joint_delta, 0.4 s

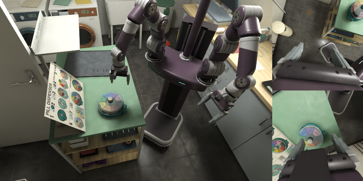R joints 16 7 24 115 1 35 138, 359 -271 208, 0 1 -100, -44 90 1, 94. L joints 32 0 0 134 37 43 82, 350 259 308, 33 -28 -90, -64 -77 1, 94. Torso joints 795. Base. Camera 912 165 1009, -54 -30 -79, -54 84 4

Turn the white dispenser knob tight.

done
